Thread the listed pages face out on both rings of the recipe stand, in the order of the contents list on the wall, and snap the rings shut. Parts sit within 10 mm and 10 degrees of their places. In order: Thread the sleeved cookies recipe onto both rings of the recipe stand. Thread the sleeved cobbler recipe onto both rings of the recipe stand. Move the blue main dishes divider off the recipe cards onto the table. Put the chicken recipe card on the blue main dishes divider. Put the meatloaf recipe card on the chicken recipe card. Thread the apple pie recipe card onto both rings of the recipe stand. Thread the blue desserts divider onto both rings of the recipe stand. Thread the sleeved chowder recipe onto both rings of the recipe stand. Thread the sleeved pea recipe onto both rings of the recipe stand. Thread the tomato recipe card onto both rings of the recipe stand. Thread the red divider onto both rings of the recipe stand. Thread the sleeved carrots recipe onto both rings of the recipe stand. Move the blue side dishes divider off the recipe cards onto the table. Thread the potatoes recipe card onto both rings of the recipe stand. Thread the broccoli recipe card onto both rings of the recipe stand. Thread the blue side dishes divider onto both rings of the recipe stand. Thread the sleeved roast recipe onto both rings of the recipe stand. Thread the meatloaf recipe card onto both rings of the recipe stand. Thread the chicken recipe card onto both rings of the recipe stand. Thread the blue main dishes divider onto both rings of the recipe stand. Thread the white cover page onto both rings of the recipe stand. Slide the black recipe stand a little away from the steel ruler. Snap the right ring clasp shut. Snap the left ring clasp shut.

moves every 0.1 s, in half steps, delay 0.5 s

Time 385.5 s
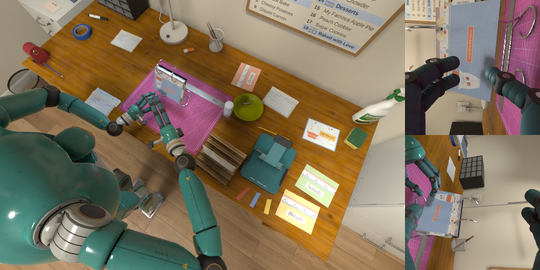C570 R457668333454515587502402518120t500431645i512568647m488568646e501646210 L438711374574500567500600500030t500524645i512477647m488477646e331686364

hold
R496498516500508500500 L489490505493504506500
R491498535500518500500 L474480511487510514500
R483496564505530503500 L462468520473516517500
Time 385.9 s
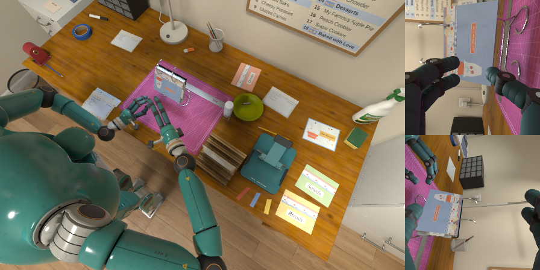C570 R457668333454515587502402518120t500431645i512568647m488568646e501646210 L431710369574500567500600500030t500524645i512477647m488477646e326686364

R479494588510540506500e517524607 L455460526461520516500e429402560
R477494609510550506500 L456454530453524510500
R473494620505554503500 L460454529451526500500
R469496620493556498500 L459450527450528490500
